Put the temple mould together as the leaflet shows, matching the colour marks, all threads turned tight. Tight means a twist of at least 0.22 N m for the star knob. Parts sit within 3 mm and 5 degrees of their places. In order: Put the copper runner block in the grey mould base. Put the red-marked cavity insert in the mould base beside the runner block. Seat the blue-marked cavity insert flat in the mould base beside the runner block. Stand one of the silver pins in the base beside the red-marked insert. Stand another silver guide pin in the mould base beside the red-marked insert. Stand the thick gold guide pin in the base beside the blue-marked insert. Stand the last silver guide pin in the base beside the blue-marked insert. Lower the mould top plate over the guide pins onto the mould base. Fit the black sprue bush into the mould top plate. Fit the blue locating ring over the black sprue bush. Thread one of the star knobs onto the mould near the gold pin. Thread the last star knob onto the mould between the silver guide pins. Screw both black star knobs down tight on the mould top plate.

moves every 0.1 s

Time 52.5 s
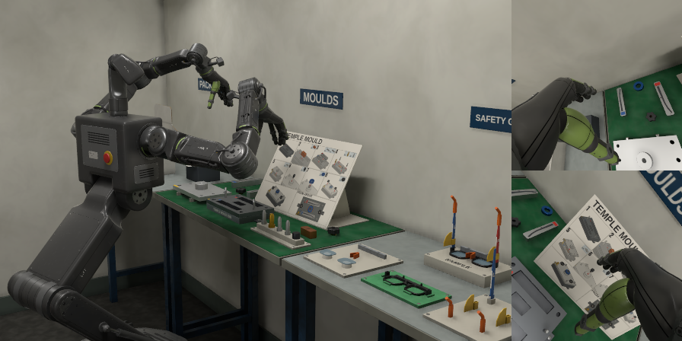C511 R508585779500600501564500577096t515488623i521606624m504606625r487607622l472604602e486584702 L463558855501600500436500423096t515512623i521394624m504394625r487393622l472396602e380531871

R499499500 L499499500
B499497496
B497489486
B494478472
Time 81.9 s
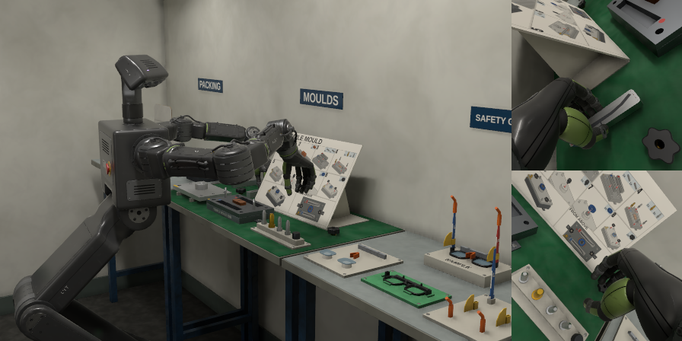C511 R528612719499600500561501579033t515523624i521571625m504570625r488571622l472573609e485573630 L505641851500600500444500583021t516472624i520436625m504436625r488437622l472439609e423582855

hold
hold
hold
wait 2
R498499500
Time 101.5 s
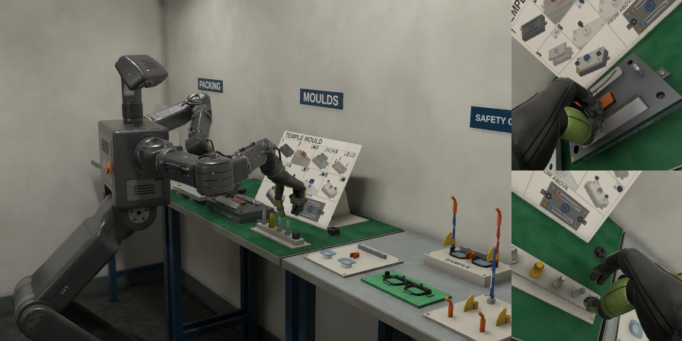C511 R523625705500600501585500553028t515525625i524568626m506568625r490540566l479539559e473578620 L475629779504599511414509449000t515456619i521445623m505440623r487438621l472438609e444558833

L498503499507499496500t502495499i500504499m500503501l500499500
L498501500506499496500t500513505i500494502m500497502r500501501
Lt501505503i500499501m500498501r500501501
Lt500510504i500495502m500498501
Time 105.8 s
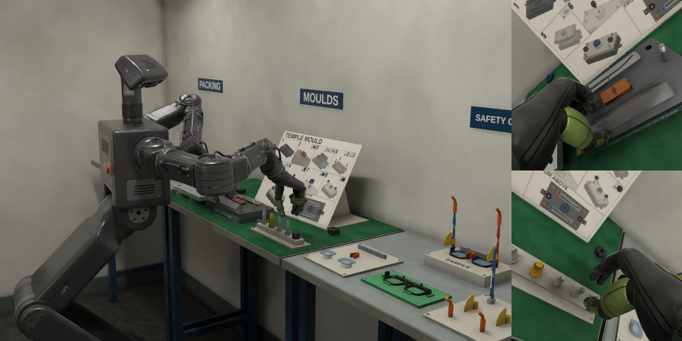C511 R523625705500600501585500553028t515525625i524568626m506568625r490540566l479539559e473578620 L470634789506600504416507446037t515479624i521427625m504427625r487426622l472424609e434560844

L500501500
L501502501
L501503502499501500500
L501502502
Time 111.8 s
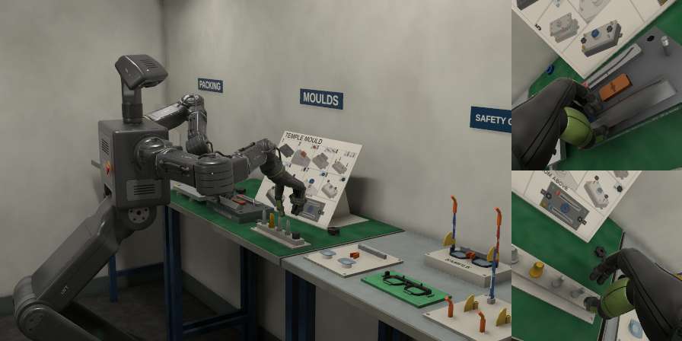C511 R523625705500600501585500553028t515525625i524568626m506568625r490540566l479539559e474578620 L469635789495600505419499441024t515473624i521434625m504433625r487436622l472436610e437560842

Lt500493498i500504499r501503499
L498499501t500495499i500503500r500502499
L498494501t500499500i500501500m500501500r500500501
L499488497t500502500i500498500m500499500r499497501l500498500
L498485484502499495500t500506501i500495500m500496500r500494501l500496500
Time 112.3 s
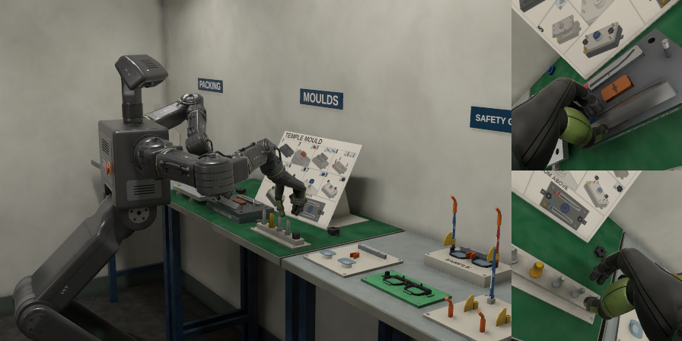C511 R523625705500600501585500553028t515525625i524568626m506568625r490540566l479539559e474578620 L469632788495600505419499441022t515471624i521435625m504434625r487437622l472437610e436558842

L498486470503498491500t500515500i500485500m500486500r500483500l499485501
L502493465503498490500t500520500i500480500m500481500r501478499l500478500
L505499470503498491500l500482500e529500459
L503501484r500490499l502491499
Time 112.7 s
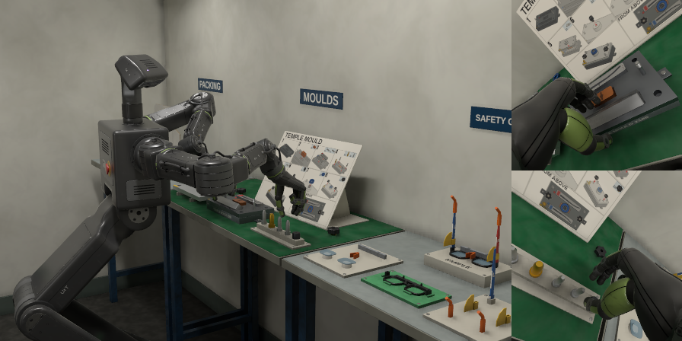C511 R523625704500600501585500553028t515525625i524568626m506568625r490540566l479539559e473578620 L471629775509599510422513439059t515490624i521416626m504416626r488416622l472416610e449557825

L499501496l501495499
L496505500
L495508499
L497505499
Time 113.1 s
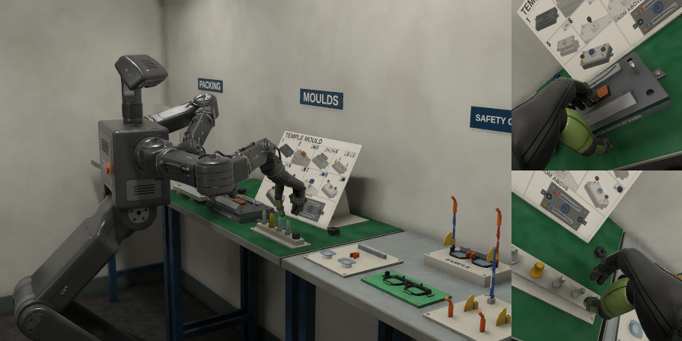C511 R523625705500600501585500553028t515525625i524568626m506568625r490540566l479539559e474578620 L470631773509599510422514439065t515493624i521413625m504414625r487413622l473411609e451558823

hold
hold
hold
L498500501
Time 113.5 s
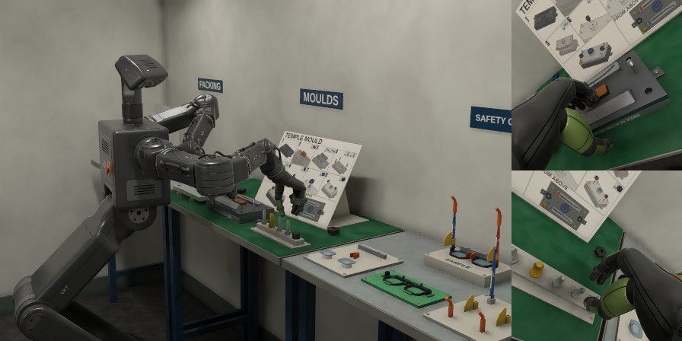C511 R523625705500600501585500553028t515525625i524568626m506568625r490540566l479539559e474578620 L470632773509599510422514439065t515493624i521413625m504414625r487413622l473411609e451559823

L496501500
L495502500
L496503500
L497503500
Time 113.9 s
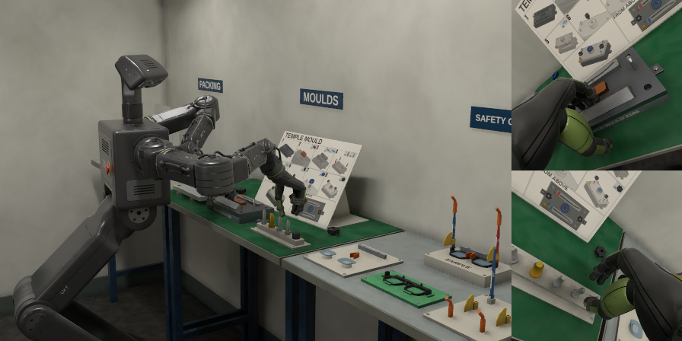C511 R523625705500600501585500553028t515525625i524568626m506568625r490540566l479539559e474578620 L469633773509599510422514439065t515493624i521413625m504413625r487413622l473411609e452560822

L497502499500500499500
L496501499
L496501499500500499500m501501500
L496501499501500498500m501502500
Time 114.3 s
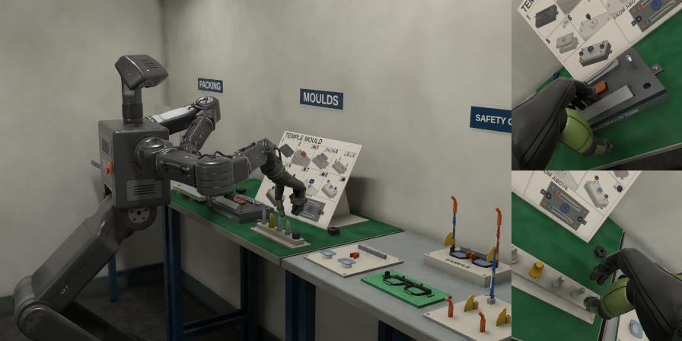C511 R523625705500600501585500553028t515525625i524568626m506568625r490540566l479539559e474578620 L468633772512599511423516439067t515493624i521412625m504411625r487412622l473411609e453560821

L496501498502500498500i499502500m501503500
L495500498502500498500m500504500
L495500498501500497500i499503500
L495500498501500497500i500504500m500506499r500501500
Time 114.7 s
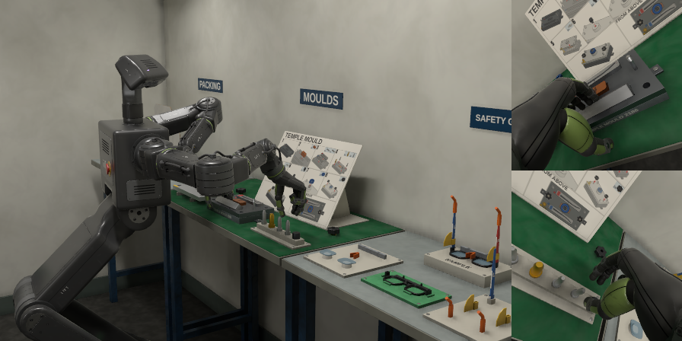C511 R523625705500600501585500553028t515525625i524568626m506568625r490540566l479539559e474578620 L467633772516598514424521439068t515493624i521411625m504410626r487412622l473411609e455561817

hold
Li500505500m500507499
hold
Lm499507500
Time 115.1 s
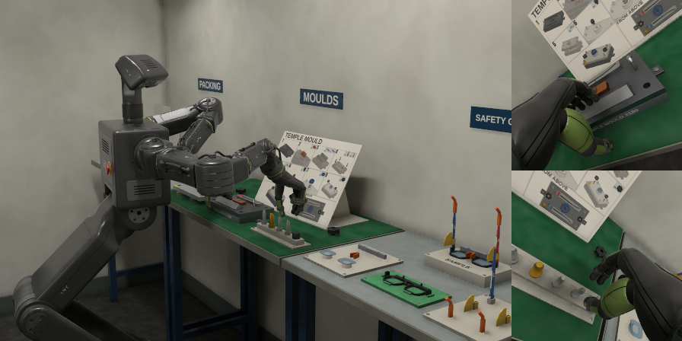C511 R523625705500600501585500553028t515525625i524568626m506568625r490540566l479539559e474578620 L467633772517597515424522439067t515493624i521412625m505411625r487413622l473411609e455561816

L498500500i500505501m499508500
L499499501
L500498502500500500500
L501499502m500507499
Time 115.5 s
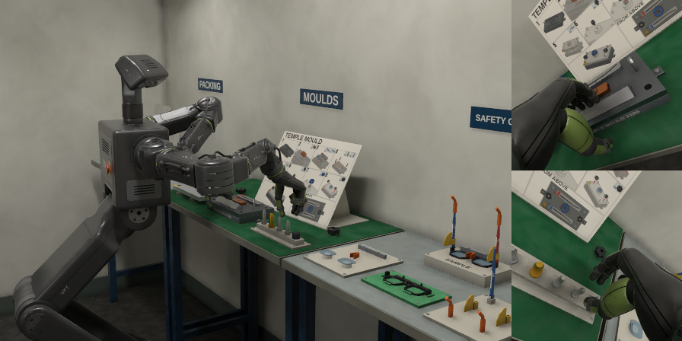C511 R523625705500600501585500553028t515525625i524568626m506568625r490540566l479539559e474578620 L468633772517597515424523439063t515493624i521415626m504415625r487413622l473411609e455560817

L502501502
L500503501
L497504499i500500499m500502500
L495505498i501499499
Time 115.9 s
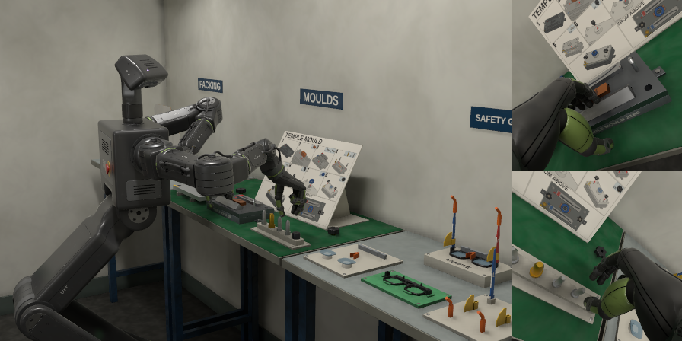C511 R523625705500600501585500553028t515525625i524568626m506568625r490540566l479539559e474578620 L468633772518597515424524439063t515493624i521415625m504415624r487413622l473411609e455561817

L494506497m500502501
L494506497i501500500
L494505498
L494504498i500503500
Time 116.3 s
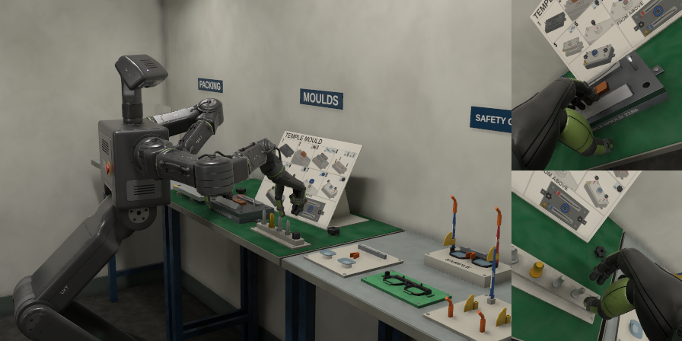C511 R523625705500600501585500553028t515525625i524568626m506568625r490540566l479539559e474578620 L467634772519597516424524439068t515493624i522411625m504409625r487412622l473411609e456562815

L495504498499500501500
L495504498i499505500m500510500
L495503498499500501500i499506501m500511500e502500497
L495503498499501500500i499507501m500512500r501502500e502500497
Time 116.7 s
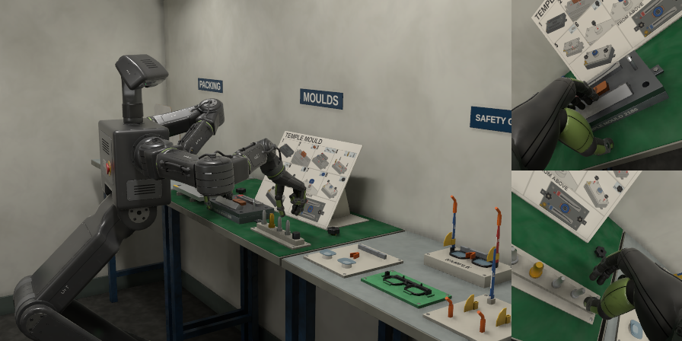C511 R523625705500600501585500553028t515525625i524568626m506568625r490540566l479539559e474578620 L466634771520597517425526440069t515493624i521410625m504408625r487412622l473411609e457562813

L495503499i500508501m500513500e501501498
Lm500514499
Li500509500m500515499
Li500510500m500515499r499500500
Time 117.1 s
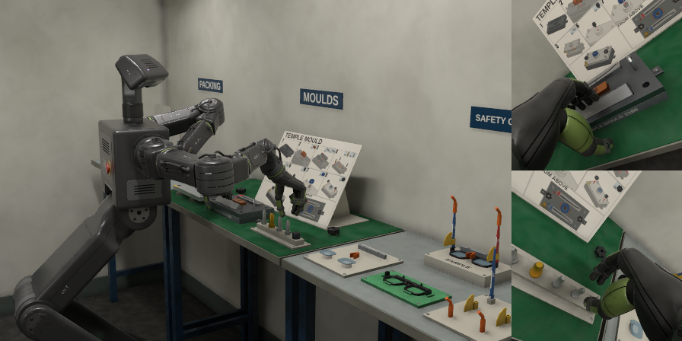C511 R523625705500600501585500553028t515525625i524568626m506568625r490540566l479539559e474578620 L466634772521596517424527440068t515493624i521411625m504409626r488413622l473411609e457561813

L496503499m500516499
L499500501i499510500m500517498
L502498503499500501500i499510500
L503499503499500501500m501515498
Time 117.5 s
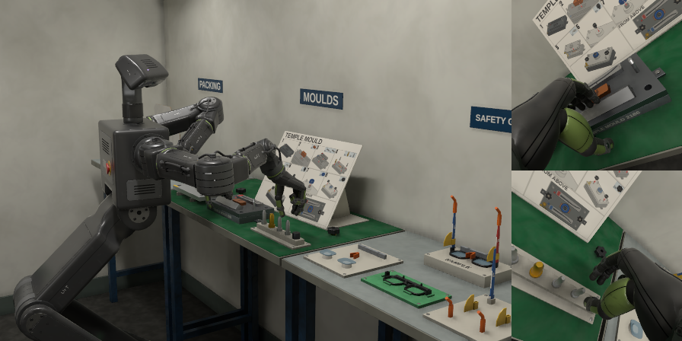C511 R523625705500600501585500553028t515525625i524568626m506568625r490540566l479539559e474578620 L468633773521596517424527440061t515493624i521418625m504417625r487413622l473411609e456560814

L503502503499499502500
Li500502500m501508499
Li500499500m500506499
Li500497500m500504500
Li500496500m500503500
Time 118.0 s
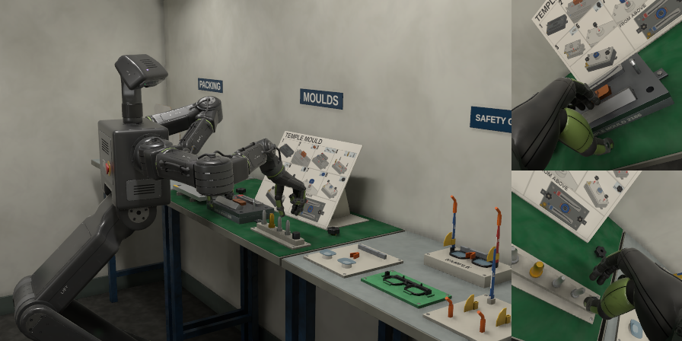C511 R523625705500600501585500553028t515525625i524568626m506568625r490540566l479539559e474578620 L469633773520597517425526440059t515493624i521419625m504420624r487413622l473411609e455560816

Li500495500m500501500
L497504499i500496500m500500501
L496505498m500500501
L495505498m500501501
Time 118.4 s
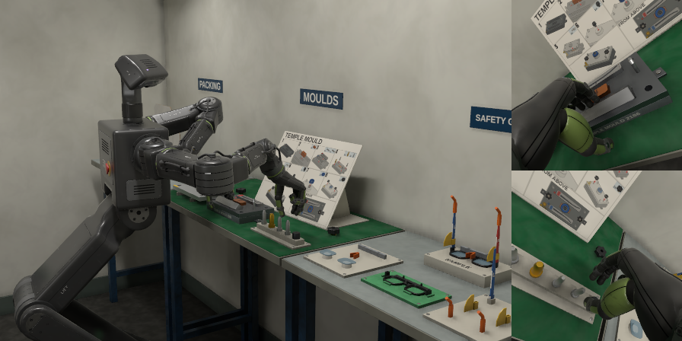C511 R523625705500600501585500553028t515525625i524568626m506568625r490540566l479539559e474578620 L468634773520597517425526440063t515493624i521414625m504415625r487413622l473411609e456561815

L494506498i500499500m500502500
L494506498
L494507498498501502500
L494507498r501501500
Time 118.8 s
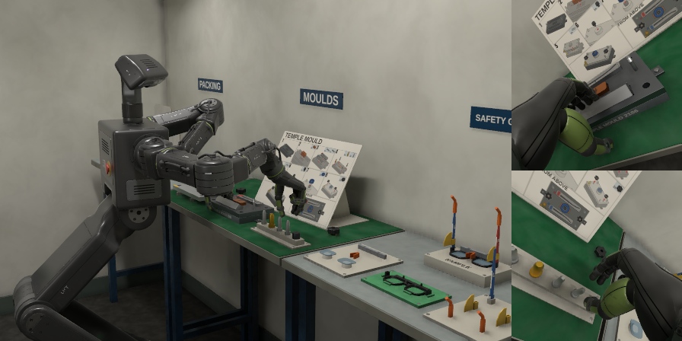C511 R523625705500600501585500553028t515525625i524568626m506568625r490540566l479539559e474578620 L467634772520596517424527440068t515493624i521410625m504409625r487411621l473411609e457562813

L495506499498500502500i500504500m500509500
L496506499i500506500
Lm499512500r500503500
Li500507501r500504500
L495506499i500508501m499513501
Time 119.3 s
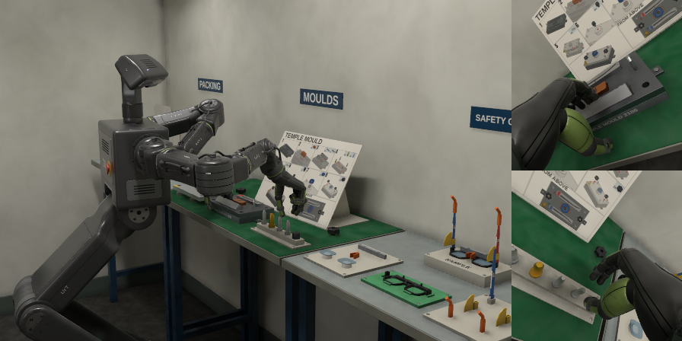C511 R523625705500600501585500553028t515525625i524568626m506568625r490540566l479539559e474578620 L467634772521596517425527440069t515493624i521410625m504408625r487411621l473411609e457562813

L494505498m500514501
L493505498i500509500m500515500r501504501
L493504498i500510500m500516499
L492504497i500511500m499517499r500505501
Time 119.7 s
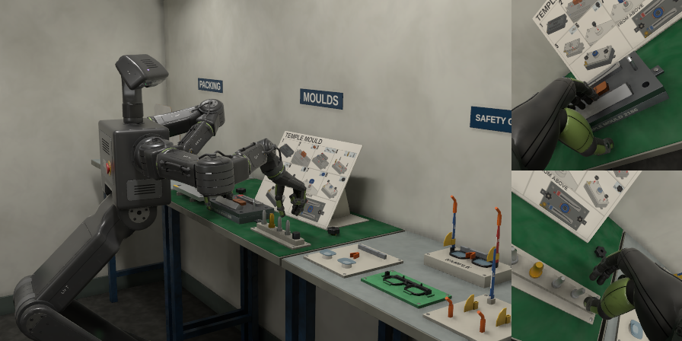C511 R523625705500600501585500553028t515525625i524568626m506568625r490540566l479539559e474578620 L467634772521596517425527440069t515493624i521410625m504408626r488411622l473411609e457562813

L492505497498500502500m499518498r500505500
L492505497499500502500i500512500m499519498r500505500e502502495
Lm499520498r500505500e501498494
L493506498498500502500i500512500m499521498r500505500
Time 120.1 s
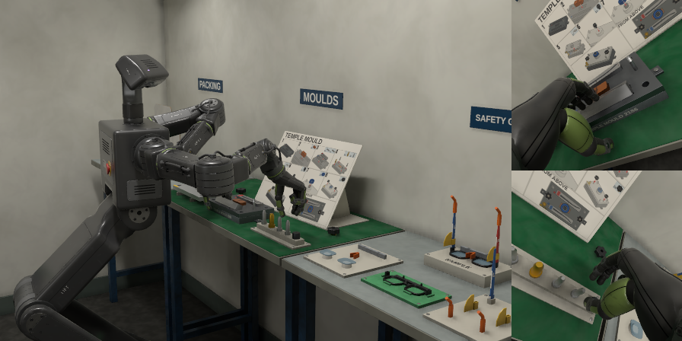C511 R523625705500600501585500553028t515525625i524568626m506568625r490540566l479539559e473578620 L466634771522596518425528440068t515493624i521411625m504408626r488413622l473411609e457561810

Li500512500m500521497
L494507498498500502500m500522497e502510501
Li500512500m500522497
Lm500522497
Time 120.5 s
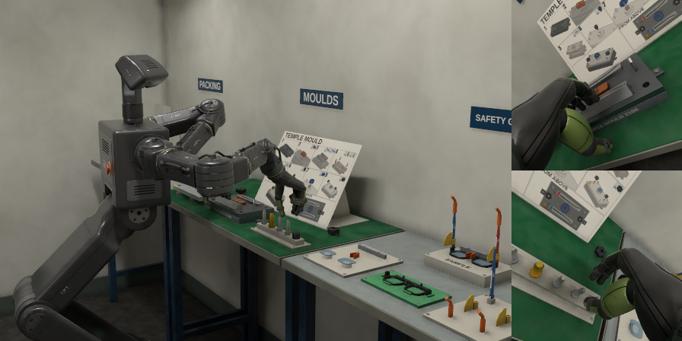C511 R523625705500600501585500553028t515525625i524568626m506568625r490540566l479539559e474578620 L466633771523595519425530441067t515493624i521413625m504410625r488414622l473411609e458562810

L494507498m500523497
Li499510500r499501499
Lm500523496
Lr500499499
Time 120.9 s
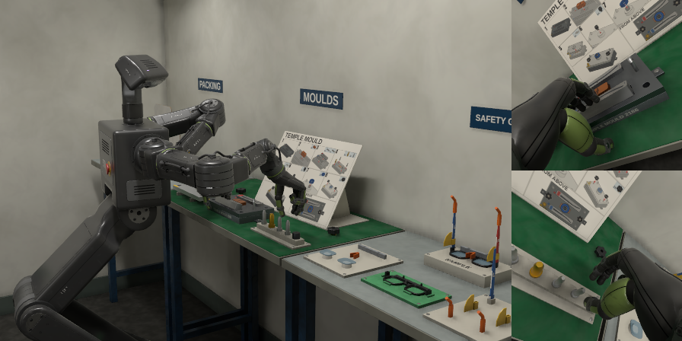C511 R523625705500600501585500553028t515525625i524568626m506568625r490540566l479539559e474578620 L466633771523595519425530441065t515493624i521415625m504411625r487416621l473411609e458562810

L494508498i500509500m500524496r500497500
Li500508500
L494508498498500503500
L493508498i500507500m500524496e502511501
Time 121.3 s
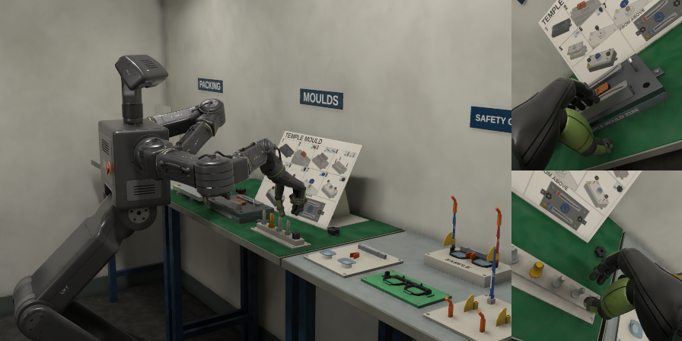C511 R523625705500600501585500553028t515525625i524568626m506568625r490540566l479539559e474578620 L466633771524595520426531441064t515493624i521415625m504412625r487413621l473411609e458562809

L493508498498500503500
L494508498i500506500
L494509498497500503500i500505500m500522497
L493509498497500503500i500503500m500519498e501504497
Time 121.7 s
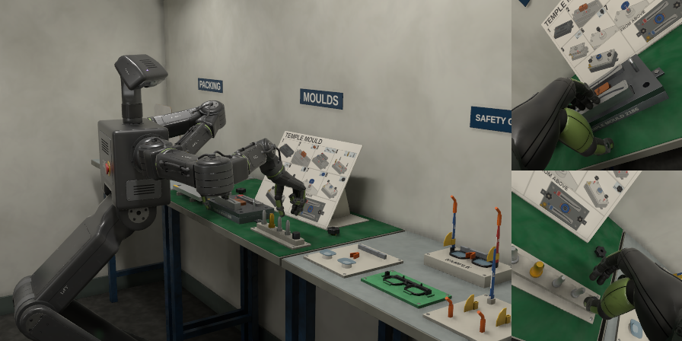C511 R523625704500600501585500553028t515525625i524568626m506568625r490540566l479539559e474578620 L465633770525595520426533441060t515493624i521417625m503420623r487413621l473411609e459563808

L493510498m501514499e501501494
L495506498m500490502
L495504498m500481503
Li500513501m500482502
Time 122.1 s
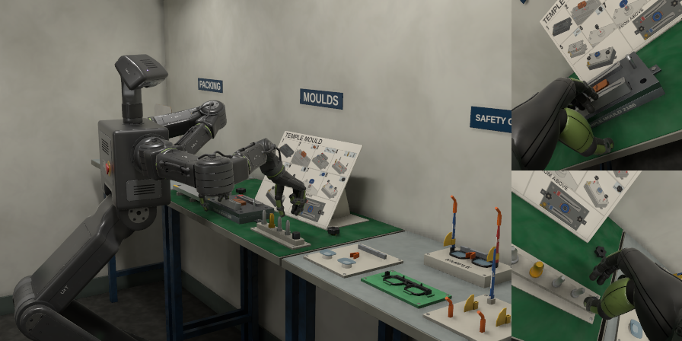C511 R523625704500600501585500553028t515525625i524568626m506568625r490540566l479539559e474578620 L463634769525595519426531440060t515493624i521408625m504428624r487413621l473411609e459563806

Li500515501m500490501
Li500516501
Li499518501m500497500
Li499519500e499494496
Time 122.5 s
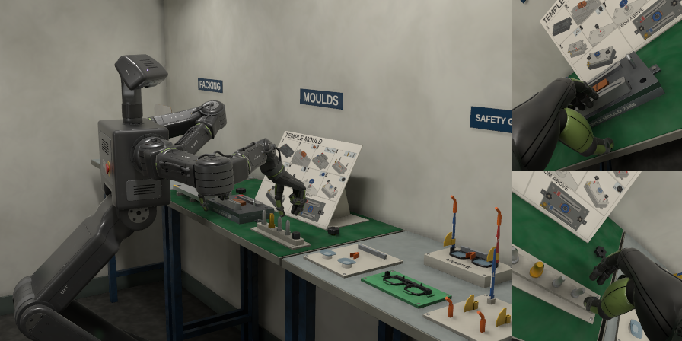C511 R523625705500600501585500553028t515525625i524568626m506568625r490540566l479539559e474578620 L463634769524595519426531440067t515493624i521407625m504416625r487413621l473411609e459563806

Li499520500m500496500e497480488
Li500521500e495470481
L497505501i500522500m500495501e493468478
Li500523500m501494501e491468476
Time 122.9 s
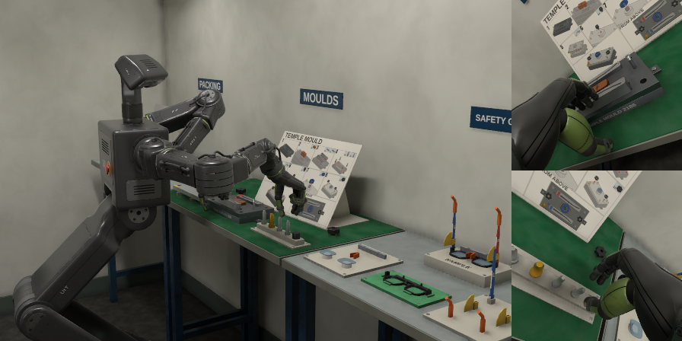C511 R523625704500600501585500553028t515525625i524568626m506568625r490540566l479539559e474578620 L463634769525595519426532440066t515493624i521408625m504416625r487413621l473411609e457551798

Le489470474
Li499524499m500493501e488472473
Li499525499e487475473
L496505500i499526498m500493501
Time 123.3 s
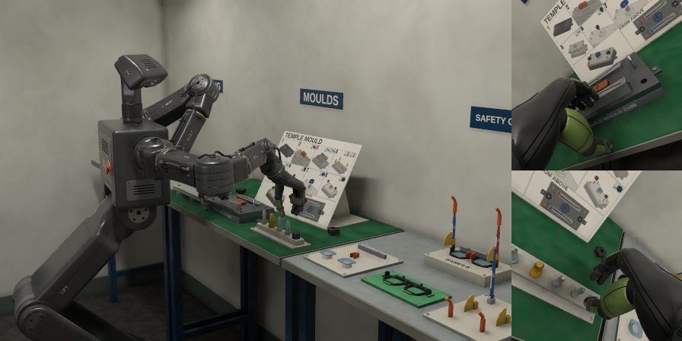C511 R523625704500600501585500553028t515525625i524568626m506568625r490540566l479539559e474578620 L463634769525595519426532441066t515493624i522409625m504416625r487413621l473411609e452538786

L495505499498500504500i499526498m500492501e500502501
L494505498i499527498e503506506
L494506498497499504500m499492501
L494506498i499525498
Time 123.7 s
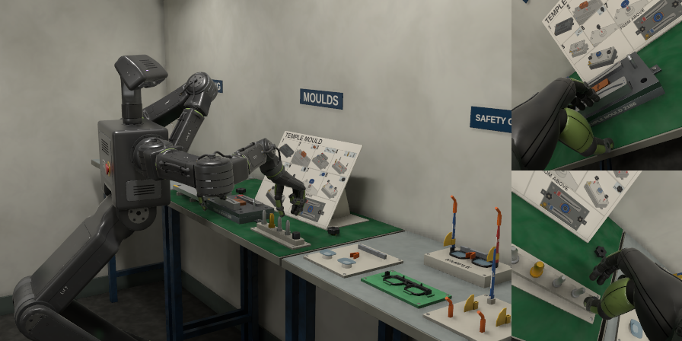C511 R523625705500600501585500553028t515525625i524568626m506568625r490540566l479539559e474578620 L462633768525595519427531440066t515493624i522413625m504412625r487413621l473411609e452538786

L495507498
L496507499498500505500
Li499519498m500497500
Li500487501m500504499
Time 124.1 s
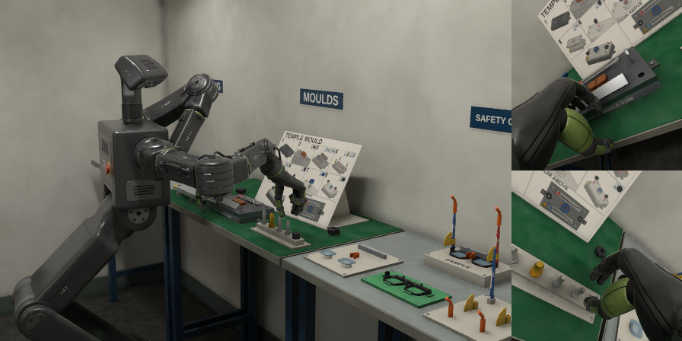C511 R523625705500600501585500553028t515525625i524568626m506568625r490540566l479539559e474578620 L461635768521596518426527439057t515493624i520435624m503407626r487413621l473411609e452539787

L499499500i500480502m501505499
Li501482501m500505499
Rt499495500i501509500m500503500 Li501491500
Rt498476501i501528498m500513501r499501512l500501503 Lm500501500
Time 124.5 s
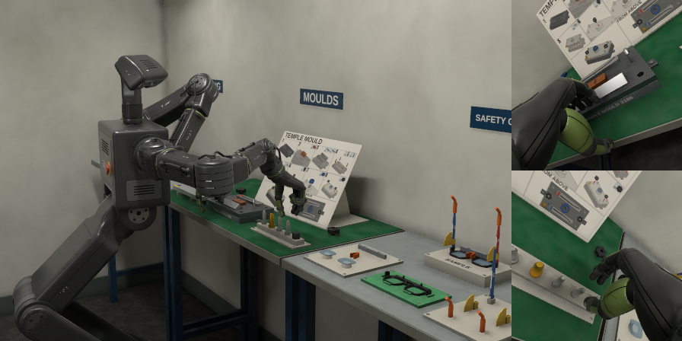C511 R523625705500600501585500553028t515525625i524568626m506568625r490540566l479539559e474578620 L460635768520596517426527439064t515493624i521416625m504412625r487413621l473411609e452538787

Rt498457494i499546490m499539495r497521539l499504526 Li500498500
Rt500449484i498549483m498553486r495561546l495535545
Rt500464484i497533485m498547482r497582528l490575529
Rt499479486r500567504l490581499
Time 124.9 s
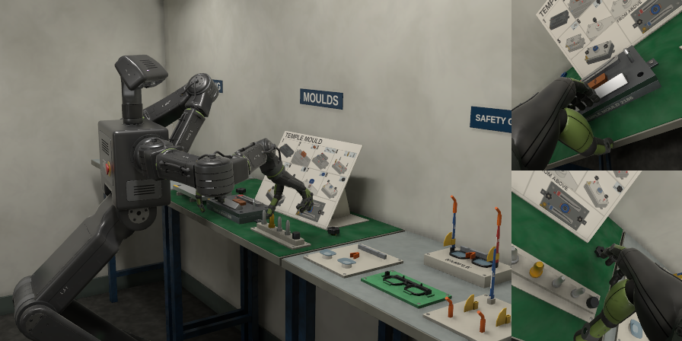C511 R523625705500600501585500553096t514473614i522623612m505620615r486592616l475571605e474578620 L460635768520596517426526439065t515493624i521413625m504413625r487413621l473411609e452538787

Rt501492493i499507495r502537490
Rr501515492l499519484
Rt502498498l501505494 L499498501
L502489503499500501500e499499520
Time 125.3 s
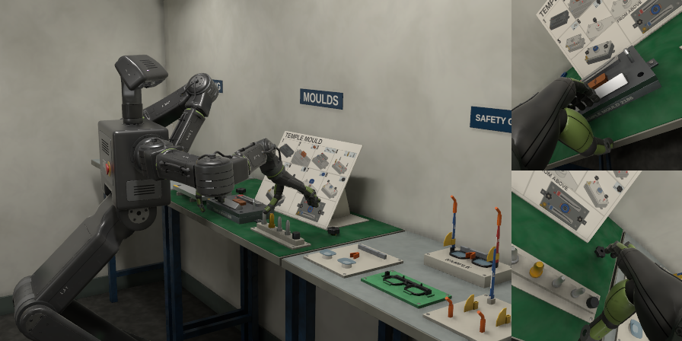C511 R523625705500600501585500553096t515465607i521629607m504630608r487630606l469624585e474578620 L460635768520596517426526439065t515493624i521413625m504413625r487413621l473411609e452538787

Rt500499499r500501499 L506477506497499502500t500499500i500501500m500501500e495500545
L512470515495498504500e487501567
R499499503 L518468525495498505500m500500501r500501500l500501500e474496573
R495496508500496500500 L523473535495498505500i500501500m500501500
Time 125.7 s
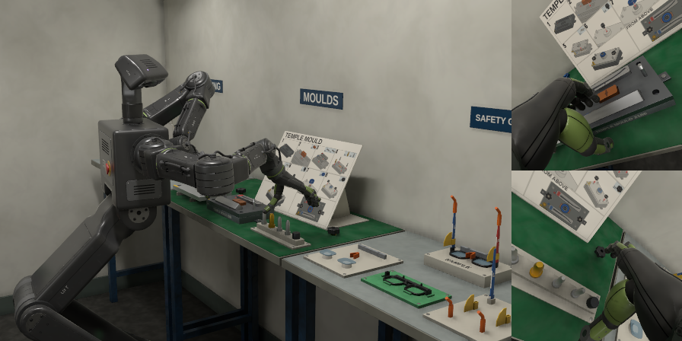C511 R523625705500600501585500553096t515464607i521630607m504630608r487631605l469625583e474578620 L466623774515598512426519436064t515493624i521414625m504413625r487413621l473411609e445537813

R490493514500491500500 L524480540495498505500t500499500m500501500l500502500
R486491521500487500500 L525484543495498506500i500501500m500502500l500501500
R483490527500484500500 L524486544495498506500m500501500r500501500
R482489529500483500500 L519487547495500505500t500499500i500501500m500501500
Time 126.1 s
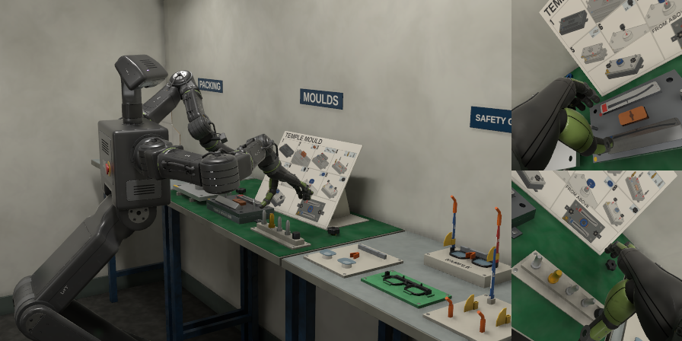C511 R518621713500600501573500568096t515464606i521630607m504630608r487631605l469625583e478577623 L477615792505600504427507432062t515492624i521415625m504415625r487414621l473413609e427538838

R482489529500483500500 L512488549496502504500e458509535
R481489529500483500500 L501491549498505503500e454511533
R481490528500483500500 L491494549499508501500e448518532
R480493529500483500500 L482497548499511500500e440524531
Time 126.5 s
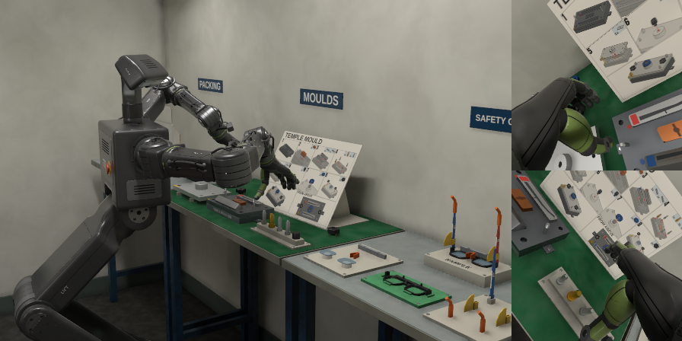C511 R510617726500600500553500585096t515464606i521630607m504630608r487631605l469625583e485575629 L478611814500600500422500437061t515491624i521415625m504415625r487415621l473413609e406545853

R480494529500483500500 L476499546500513500500
R481495529500483500500 L473499544500513500500
R481497528500483500500 L471499542500513500500
R480499528500483500500e516493523 L468500540500513500500
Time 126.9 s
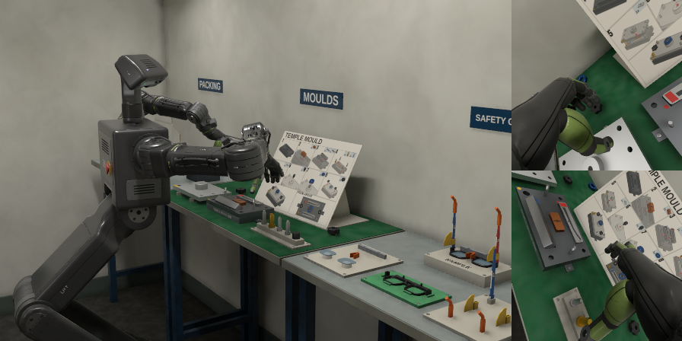C511 R502616737500600500532500595096t515464606i521630607m504630608r487631605l469625583e493573639 L468611832500600499413500451061t515491624i521415625m504415625r487415621l473413609e378560862

R480501528500483500500 L465499538500513500500
R480502528500483500500 L462499535501513500500
R481503528501483500500 L461499531501512500500
R481504528501483500500 L466499525500510500500
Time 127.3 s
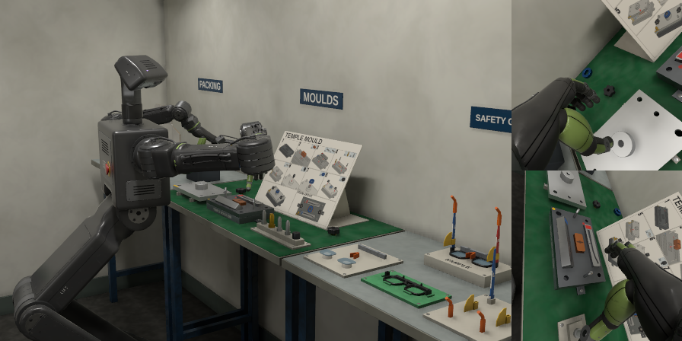C511 R492617752500600500503500600096t515464606i521630607m504630608r487631605l469625583e500571652 L450612850501600499404500471061t515491624i521415625m504415625r487415621l473413609e354582859

R481505527500483500500 L473499519500509500500
R481505527500483500500 L485499511
R481504528501483500500 L495499503
R481505528501483501500e509504535
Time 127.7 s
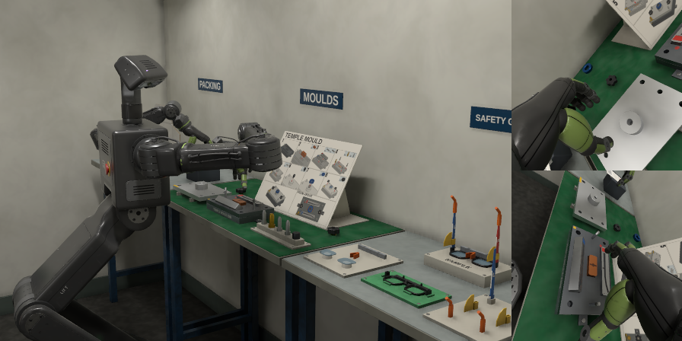C511 R484619763501600500480500598096t515464606i521630607m504630608r487631605l469625583e505573667 L442612856501600499402501479061t515491624i521415625m504415625r487415621l473413609e348590855

R481505527500483501500e507503538
R480508527500483500500e505505539
R481511526500484500500
R486517519500488500500
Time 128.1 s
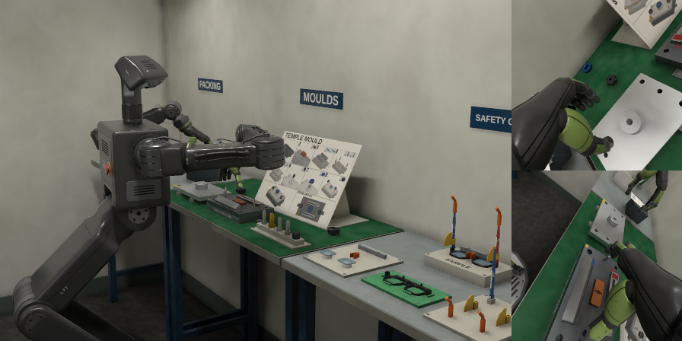C511 R476622775500600500455500589096t515464606i521630607m504630608r487631605l469625583e508576683 L443612856500600499402500478061t515491624i521415625m504415625r487415621l473413609e348590855

R492522510501493500500
R497516503501497500500
R499505500
hold
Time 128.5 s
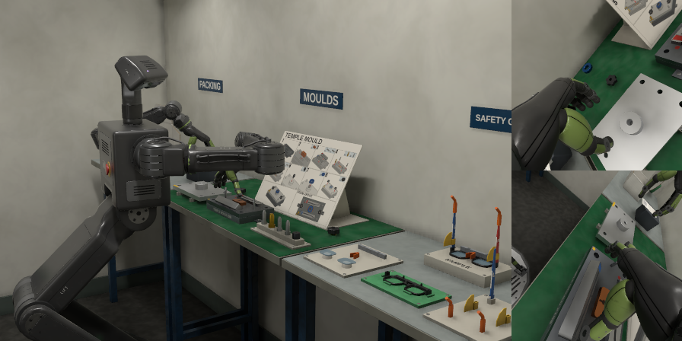C511 R473630780500600500447500585096t515464606i521630607m504630608r487631605l469625583e508580688 L443612855500600499402500478061t515491624i521415625m504415625r487415621l473413609e348590855

hold
hold
hold
R501499498 L501499498
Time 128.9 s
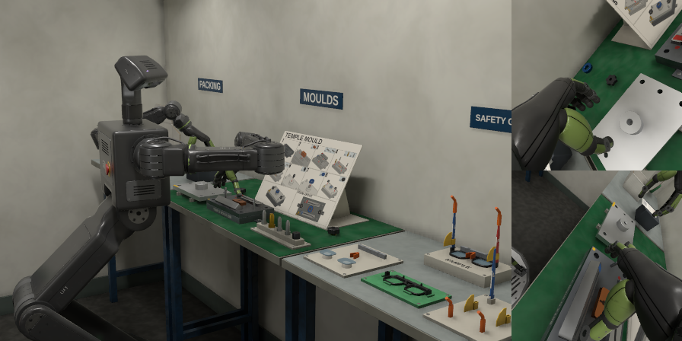C511 R473630780500600500447500585096t515464606i521630607m504630608r487631605l469625583e508580688 L443612856500600499402500478061t515491624i521415625m504415625r487415621l473413609e348590855

hold
hold
R500499498 L500499498
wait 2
Rt503502501i500501500
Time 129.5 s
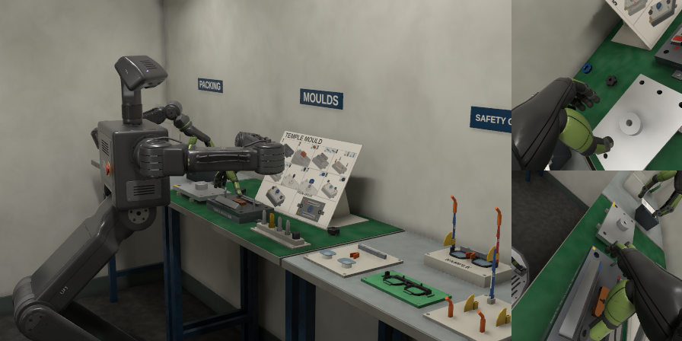C511 R473630780500600500447500585096t515464606i521630607m504630608r487631605l469625583e508580687 L443612855500600499402500478061t515491624i521415625m504415625r487415621l473413609e348589855

Rt530521510i501504498m500503501r500501500
Rt558553506i503508495m500509500r499503500l498500500
Rt564585489i504509493m500519496r497510496l496499501
Rt534602467i504509492m500517495r496510496l493498501
